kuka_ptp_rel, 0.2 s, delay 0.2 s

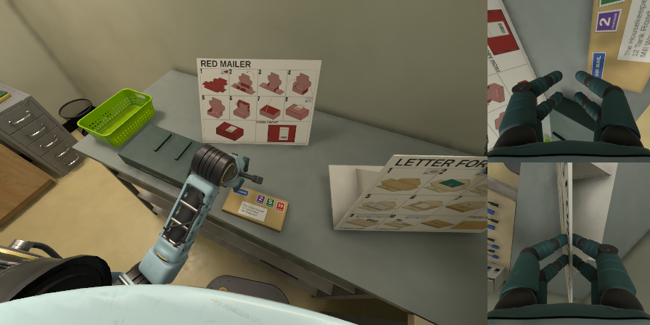R joints 92 81 -69 103 96 -112 15, 411 -419 1101, 0 0 -100, 99 15 0, 0, tips 19 -7 129, 19 7 130, -19 7 130, -19 -6 130. L joints -1 -1 -25 127 -8 -97 10, 439 88 887, 49 -10 -87, -85 18 -50, 18, tips 19 17 131, 19 -17 131, -19 -17 131, -19 17 131. Torso joints 705. Base. Head 10 54. Camera 125 11 1395, 57 11 -81, 18 -98 0

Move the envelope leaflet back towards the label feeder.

R: PTP_REL {A1 -0.28, A2 -6.35, A3 -0.85, A4 -7.13, A5 -1.92, A6 -2.34, A7 -0.93}
L: PTP_REL {A1 0.07, A2 -0.02, A3 0.03, A4 -0.11, A5 0.03, A6 0.01, A7 -0.01}
L: GRIP(17.8)
